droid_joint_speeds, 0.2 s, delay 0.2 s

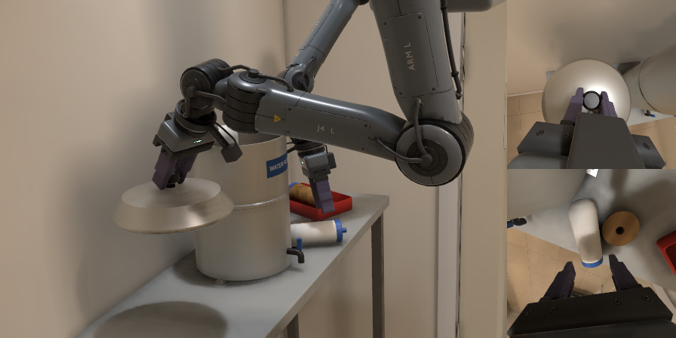R joints 68 43 -125 88 -47 -2 -78, 324 -295 789, -24 6 -97, 52 -84 -18, 63. L joints -17 -9 -2 124 -10 -75 -10, 439 158 979, 54 -18 -82, -31 -95 0, 31. Torso joints 558. Base. Camera -231 1176 1323, 43 -86 -27, -90 -43 -6

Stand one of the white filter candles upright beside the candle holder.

[-0.42, -0.11, 0.25, -0.40, 0.10, -0.02, -0.25, 0.38, 0.00, 0.00, 0.01, -0.02, 0.00, 0.01, 0.00, 1.00, 0.005, 0.000, 0.000, 0.00]
